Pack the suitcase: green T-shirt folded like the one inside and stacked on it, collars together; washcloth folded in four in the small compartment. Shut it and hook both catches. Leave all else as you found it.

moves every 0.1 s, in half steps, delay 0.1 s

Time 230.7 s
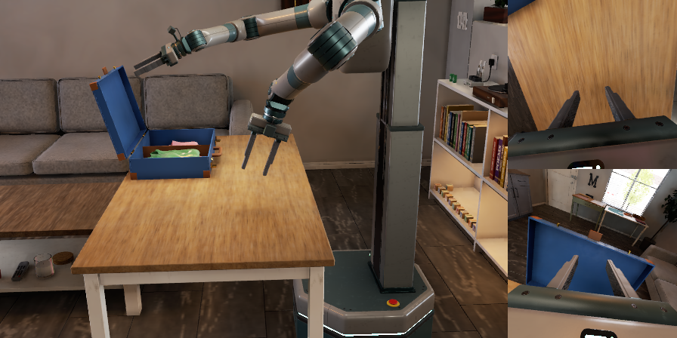C518 R377579809408539491485486598065e495546881 L494643675466594500594534501060e547538607

R420454475472526522503e463530408
R442466482480520516500
hold
R490490498
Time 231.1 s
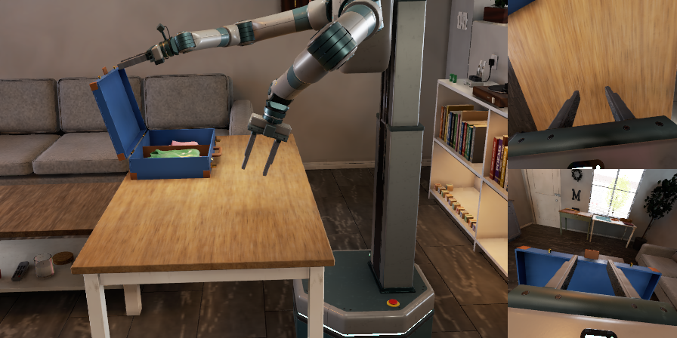C518 R365573805404530499498499600068e489550868 L494643675466594500594534501060e547538607

hold
hold
hold
hold
hold
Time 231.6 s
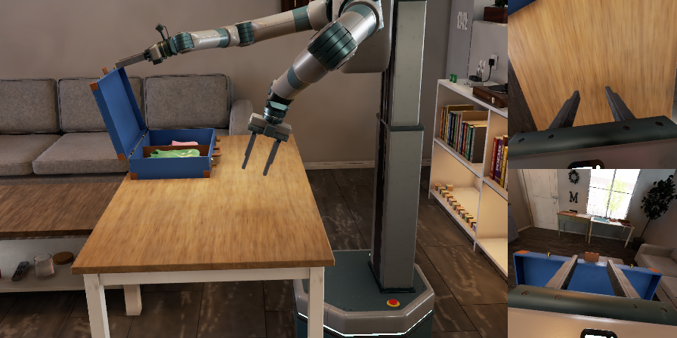C518 R364572804404528500500499600068e488551866 L494643675466594500594534501060e547538607

R482504502498500502497
R462510502498498502495
R444516500
R440516498
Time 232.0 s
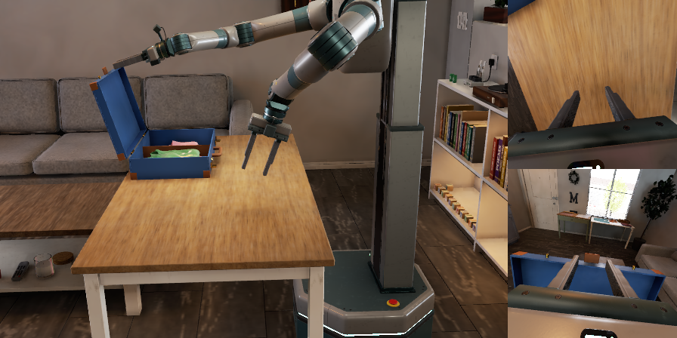C518 R360573804404528499499500600063e488551864 L494643675466594500594534501060e547538607

R450514500
R462508500
R472504502
R476504502e488494464
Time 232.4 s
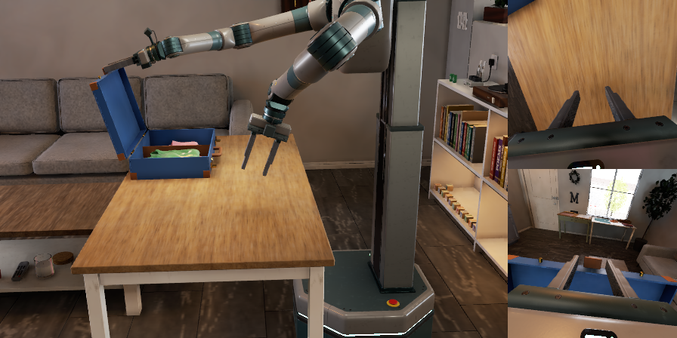C518 R352576804404528499499500600063e486552856 L494643675466594500594534501060e547538607

R478504502e490494466
R480504502e488494466
R486504502
hold
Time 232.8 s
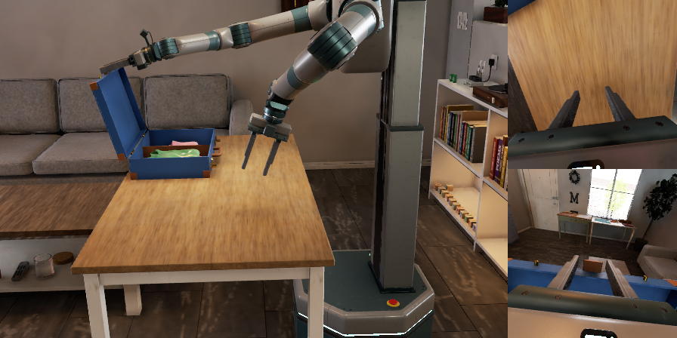C518 R348577804404528499499500600063e484551852 L494643675466594500594534501060e547538607

hold
hold
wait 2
R502498502500500500494
hold
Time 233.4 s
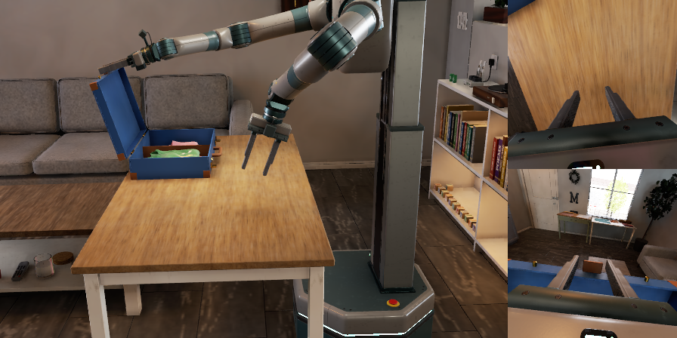C518 R347577804404528499499500600063e484551851 L494643675466594500594534501060e547538607

R504496504500500502494
hold
R504498504500500500494
hold
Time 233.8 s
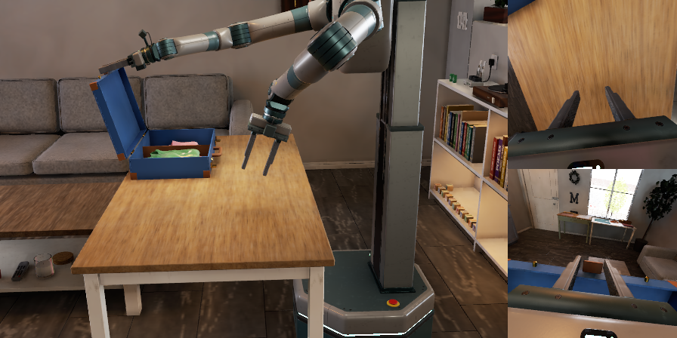C518 R347577804404527499499500600053e484551851 L494643675466594500594534501060e547538607

R502498502500500500494
hold
R504498500500500500494
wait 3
R514494500
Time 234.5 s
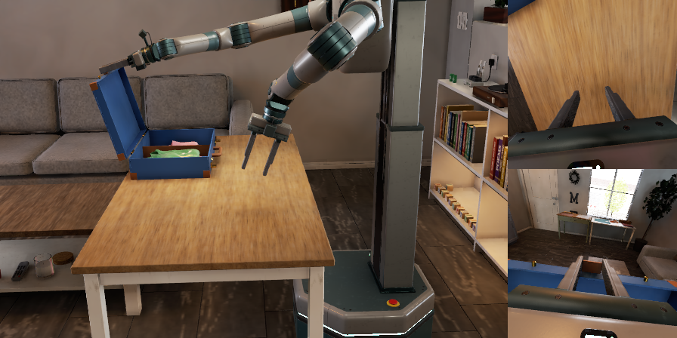C518 R347577804404527499499500600044e484551851 L494643675466594500594534501060e547538607

R526490500
R548484502500500498500
R570480502500500496500
R588480503e522494570
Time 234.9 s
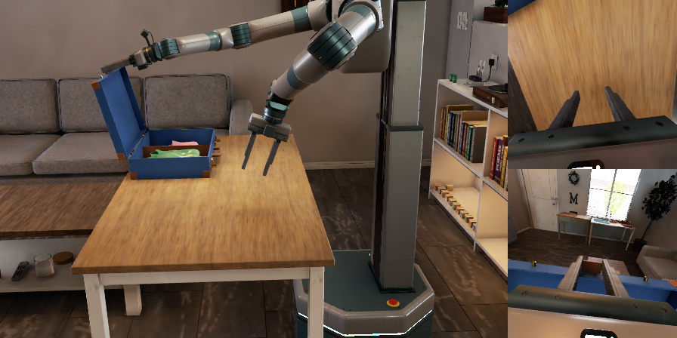C518 R350576804404527499499500600044e485551854 L494643675466594500594534501060e547538607

R600480503500500494500
R606486503
R610490503500498494500
R610496501500498494500e528504560
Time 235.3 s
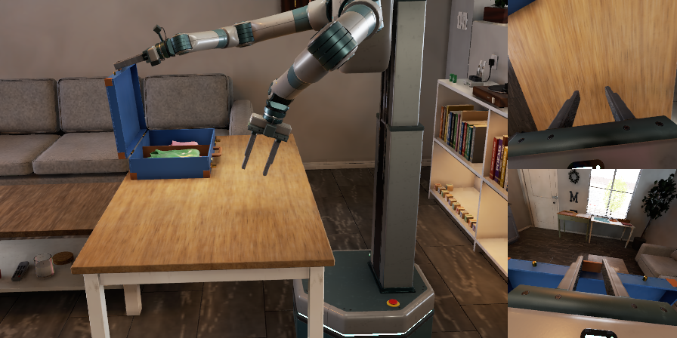C518 R364573804404529500500500600044e488551865 L494643675466594500594534501060e547538607

R612502503500498494500e528504556
R612508503500500492500e528504552
R612512503e528510546
R608518503500500494500e528514542
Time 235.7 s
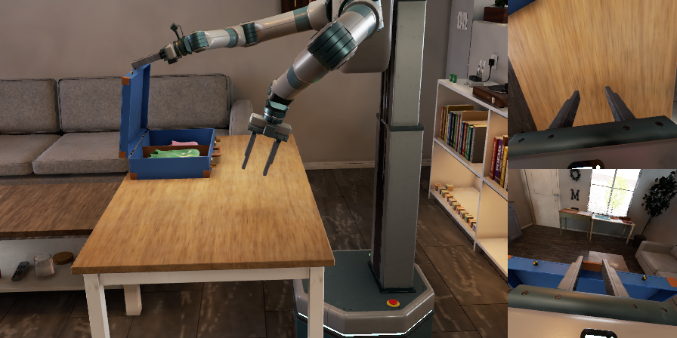C518 R381573804405531499499500600044e493552875 L494643675466594500594534501060e547538607

R606524503500498494500e528516538
R606530503500498492500e528520534
R606534503500500492500e526520530
R602540503500500492500e526522528
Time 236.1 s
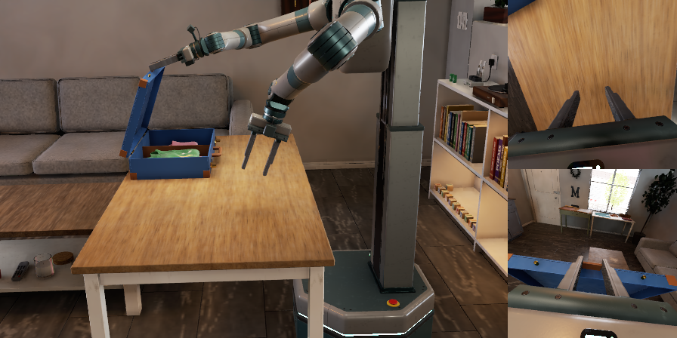C518 R398576804405532499499500600044e498555882 L494643675466594500594534501060e547538607

R600544503500500492500e526526524
R598550503500500492500e526530520
R594554503e526532518
R592560503500500492500e526536516
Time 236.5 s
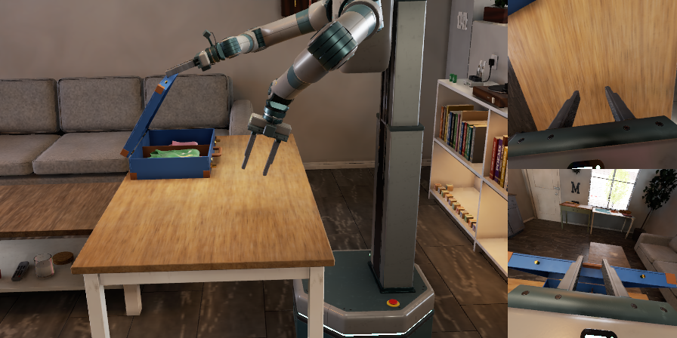C518 R413583804406535499499500600044e502559886 L494643675466594500594534501060e547538607

R588564503e528540514
R584568503500500492500e528542510
R582572503e530544508
R578578503500500492500e530544506
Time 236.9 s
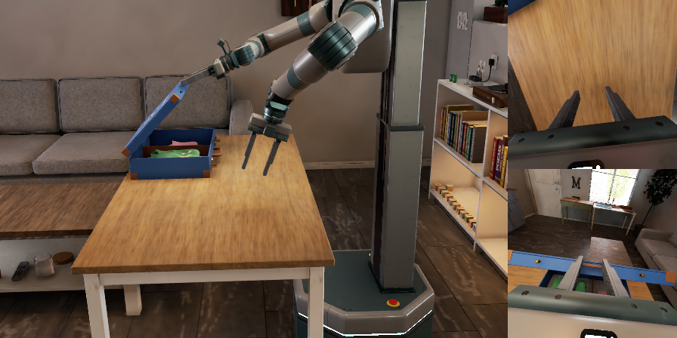C518 R427593805407537499499500600043e507566888 L494643675466594500594534501060e547538607

R574582502e532546504
R568584502500500494500e532548502
R566588502500500494500e532548500
R560590500e534548500
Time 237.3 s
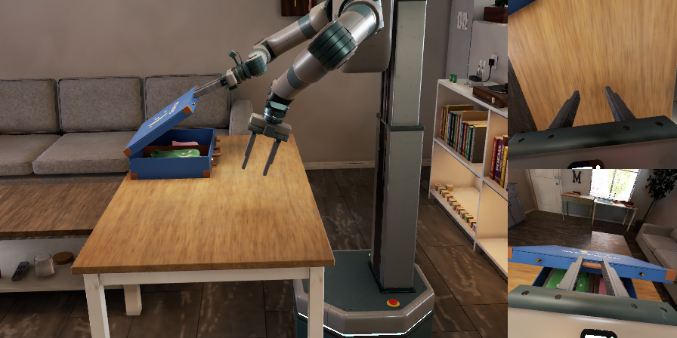C518 R438605805408540499499500600043e512573889 L494643675466594500594534501060e547538607

R554592500500500494500e532548498
R550596500500500494500e532546496
R546598500500500494500e530546494
R540600500500500494500e530542494
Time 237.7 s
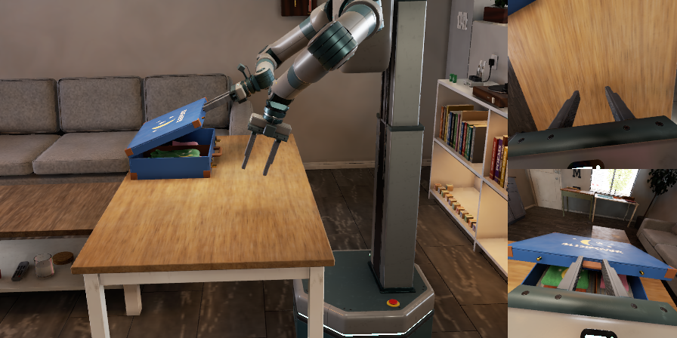C518 R447620805409542499499500600044e518581889 L494643675466594500594534501060e547538607

R536600500500500494500e528540492
R528592500500500494500
R522582500500500494500
R518566500
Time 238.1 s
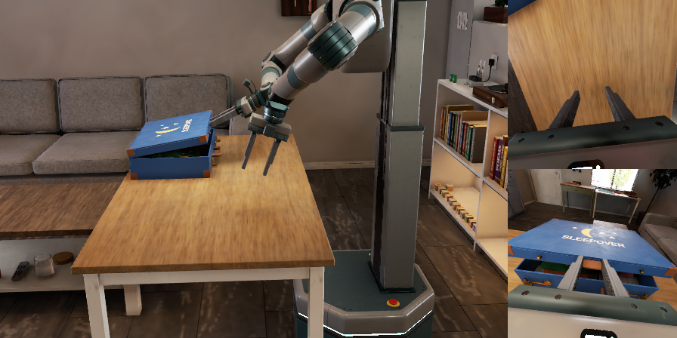C518 R452636805410544499499500600043e522588888 L494643675466594500594534501060e547538607

R514554500
R510542502500500496500
R508532502e502506496
R508520502
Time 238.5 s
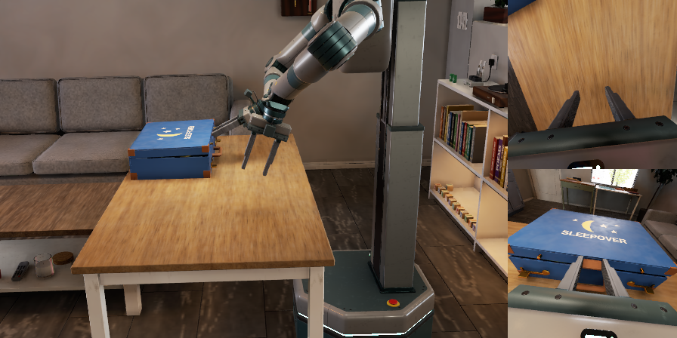C518 R454646805411545499499500600044e525592886 L494643675466594500594534501060e547538607

hold
hold
hold
R506510502500500496520
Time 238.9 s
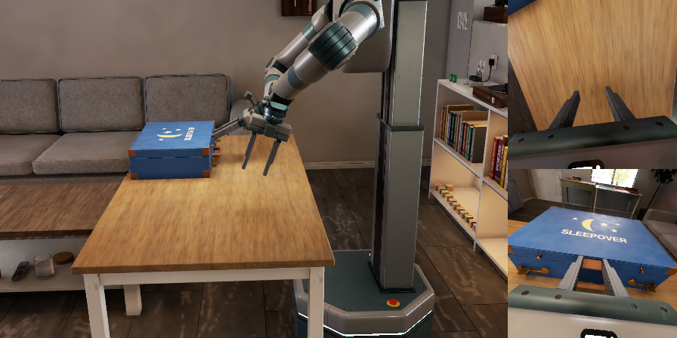C518 R454647805411545499499500600044e525592886 L495643675466594500594534501060e547538608

hold
hold
hold
hold
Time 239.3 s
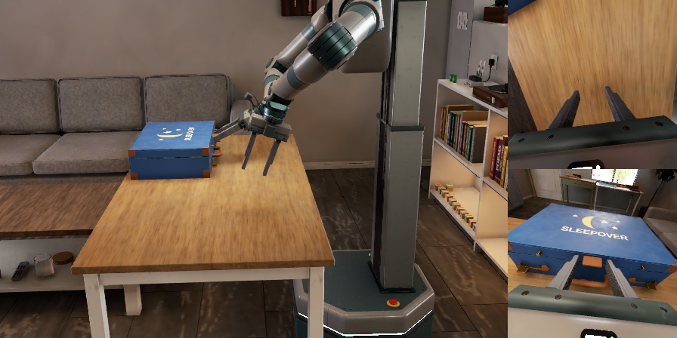C518 R455648805411546499499500600064e525593886 L494643675466594500594534501060e547538608

hold
hold
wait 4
R514492504
R526484504
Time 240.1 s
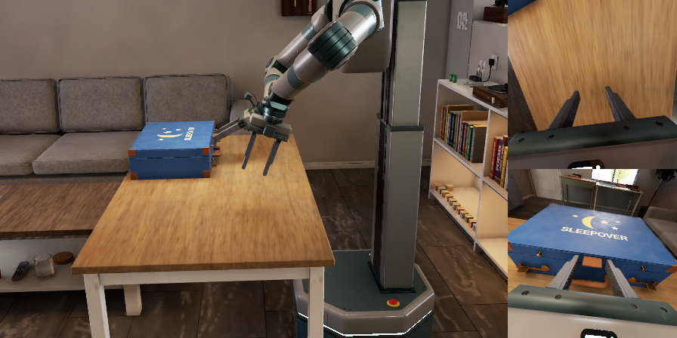C518 R455648805411547499499500600064e525593886 L494643675466594500594534501060e547538607

R538476506
R542472506
R542472506e510496514
R542476510498500500497e510494516
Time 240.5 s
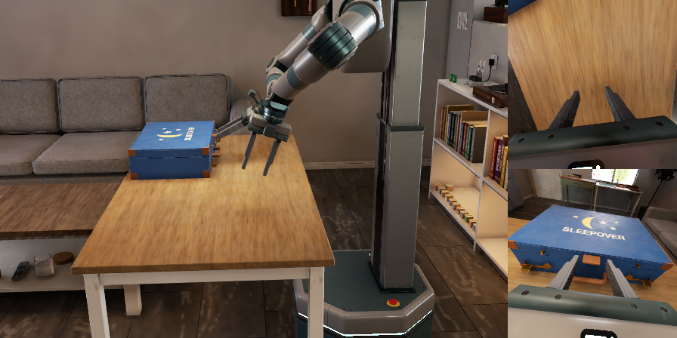C518 R459645805412547499499500600064e527593888 L494643675466594500594534501060e547538607

R538488532e518486532
R532502558500500498496
R525514582
R525518590500500496497
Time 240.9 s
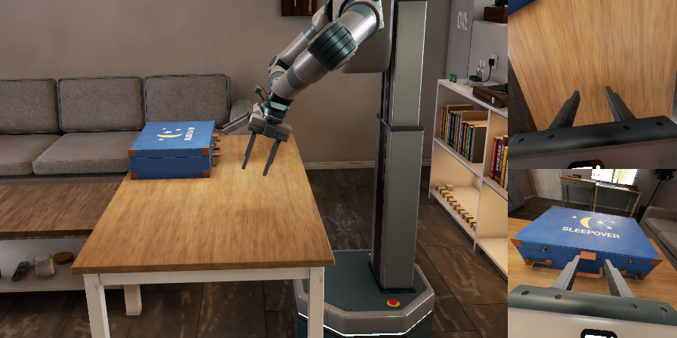C518 R465643809412547499499500600057e530591892 L494643675466594500594534501060e547538607

R523520594e548456570
R523522594500500496496e548452566
R523522594e548452564
R521522592e548454558
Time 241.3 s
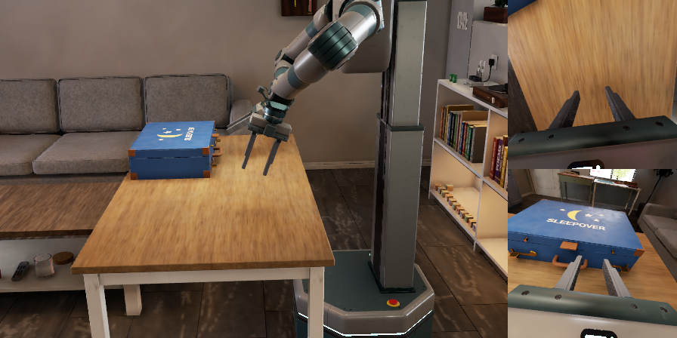C518 R468646824413549499499500600050e538585903 L494643675466594500594534501060e547538607

R511528584500500498500
R501534576500500498496
R494538570
R488540566
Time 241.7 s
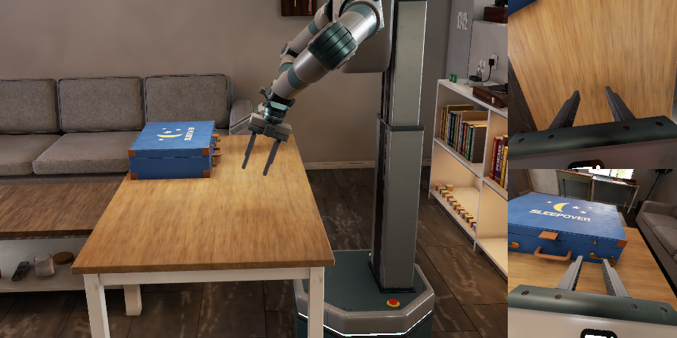C518 R470651837413550499499500600046e545578911 L494643675466594500594534501060e547538607

R486540564
R488538560e512486514
R492528546
hold
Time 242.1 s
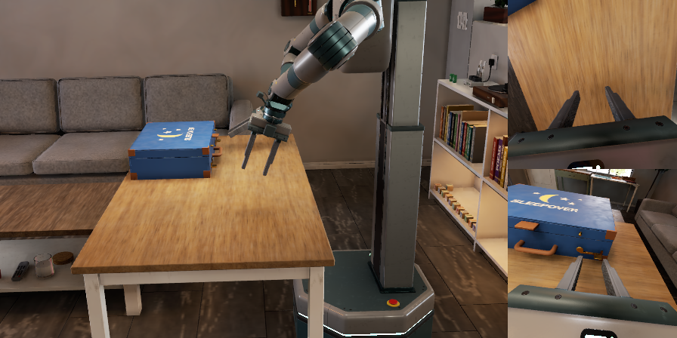C518 R468657847413550499499500600046e548576914 L494643675466594500594534501060e547538608

hold
hold
hold
hold
hold
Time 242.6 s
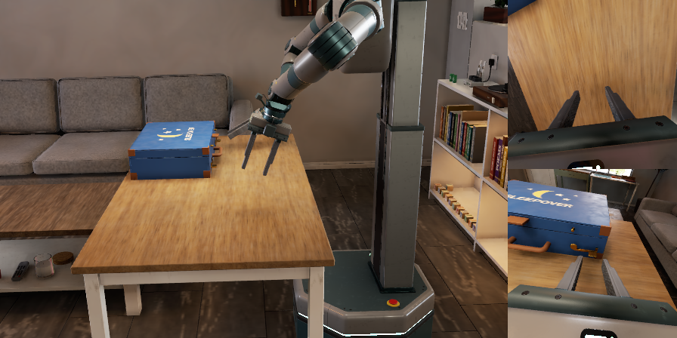C518 R467659850413550499499500600046e549575915 L494643675466594500594534501060e547538607

R502498500
R502498498
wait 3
R488508500500500500497
R472516500
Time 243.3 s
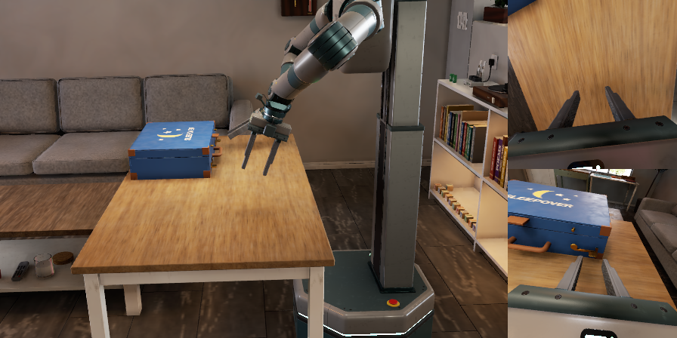C518 R467659850413550499499500600045e549575915 L494643675466594500594534501060e547538607

R460522498
R456524498
R462522500
R468518500
